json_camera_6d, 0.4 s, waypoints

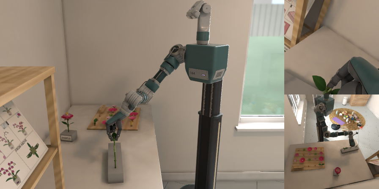R -143 221 1295, 2 100 10, -99 3 -12, 1, tips 15 35 124, 16 57 125, 6 45 63, -10 43 56, -22 42 51. Base. Camera 727, 0 -96 -28
{"arm": {"position": [-0.143, 0.221, 1.295], "rotation": [0.125, 0.094, -0.988, -0.992, 0.028, -0.122], "gripper": 0.001, "thumb": [0.015, 0.035, 0.124], "index": [0.016, 0.057, 0.125], "middle": [0.006, 0.045, 0.063], "ring": [-0.010, 0.043, 0.056], "little": [-0.022, 0.042, 0.051]}, "base": [0.000, 0.000, 0.000]}

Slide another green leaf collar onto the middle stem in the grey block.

{"arm": {"position": [-0.143, 0.229, 1.297], "rotation": [0.123, 0.079, -0.989, -0.992, 0.034, -0.121], "gripper": 0.000, "thumb": [0.017, 0.046, 0.121], "index": [0.018, 0.046, 0.121], "middle": [0.006, 0.045, 0.064], "ring": [-0.010, 0.041, 0.056], "little": [-0.021, 0.041, 0.051]}, "base": [0.000, 0.000, 0.001]}
